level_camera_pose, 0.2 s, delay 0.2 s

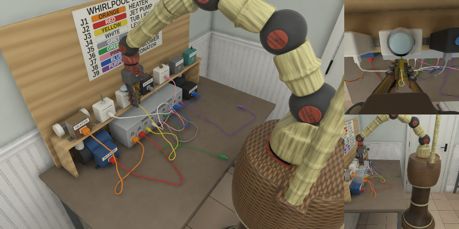R -173 694 932, 0 100 0, 62 0 79, 12. Base. Camera 1777, 0 64 77, 100 1 0
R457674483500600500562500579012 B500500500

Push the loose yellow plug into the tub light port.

R455673485500600501562499578000
